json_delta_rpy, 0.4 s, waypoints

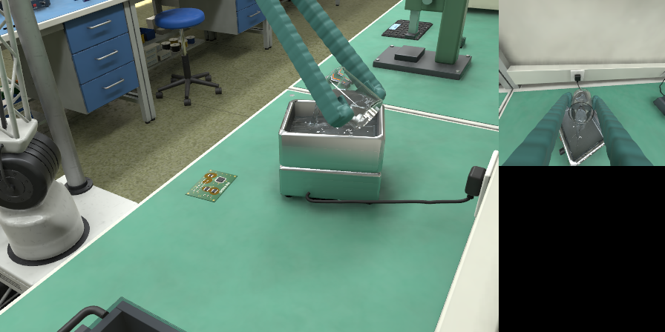R 783 257 193, 71 -17 -69, -24 -97 0, 71. Camera 1051 -475 566, -48 69 -55, 84 54 -6

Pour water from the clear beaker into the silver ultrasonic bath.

{"arm": {"position": {"x": 0.4, "y": 0.3, "z": -0.5}, "rotation": {"roll": -1.4, "pitch": -4.5, "yaw": 0.0}, "grip": 0.32}}
